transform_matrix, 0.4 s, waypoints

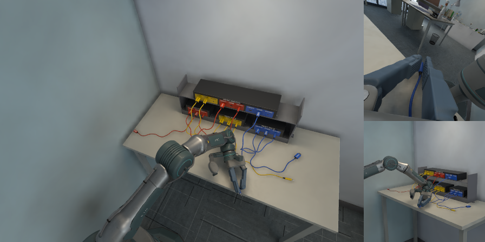R 472 -379 32, -81 -48 -33, -54 84 9, 7. Base. Camera 125 -372 945, 54 34 -77, 38 -91 -13
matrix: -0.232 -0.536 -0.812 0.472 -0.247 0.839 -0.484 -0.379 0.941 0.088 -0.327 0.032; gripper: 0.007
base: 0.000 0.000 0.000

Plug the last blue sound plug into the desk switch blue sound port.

matrix: -0.161 -0.782 -0.602 0.424 -0.537 0.581 -0.611 -0.377 0.828 0.225 -0.514 0.093; gripper: 0.000
